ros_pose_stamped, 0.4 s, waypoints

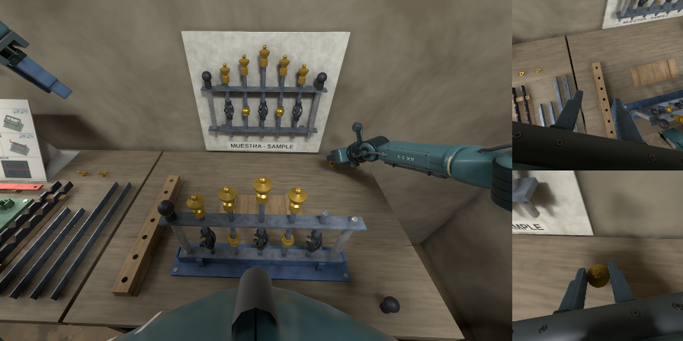R 708 -304 74, 68 17 -71, 25 -97 2, 32. L 487 375 424, 39 -18 -90, -45 -89 -1, 44. Base. Head 0 43. Camera 112 0 564, 73 0 -69, 0 -100 0
right_pose: {position: {x: 0.7082, y: -0.3038, z: 0.0738}, orientation: {x: -0.916, y: -0.121, z: -0.379, w: 0.042}}
right_gripper: {position: 0.0319}
left_pose: {position: {x: 0.4870, y: 0.3754, z: 0.4238}, orientation: {x: 0.949, y: -0.226, z: 0.215, w: 0.046}}
left_gripper: {position: 0.0439}
base: {forward: 0.0000, left: 0.0000, turn_left: 0.000}
head: {pan: -0.002, tilt: 0.755}

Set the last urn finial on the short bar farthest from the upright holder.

right_pose: {position: {x: 0.5789, y: -0.2630, z: 0.1620}, orientation: {x: -0.867, y: -0.323, z: -0.357, w: 0.128}}
right_gripper: {position: 0.0000}
left_pose: {position: {x: 0.4866, y: 0.3754, z: 0.4240}, orientation: {x: 0.949, y: -0.226, z: 0.216, w: 0.046}}
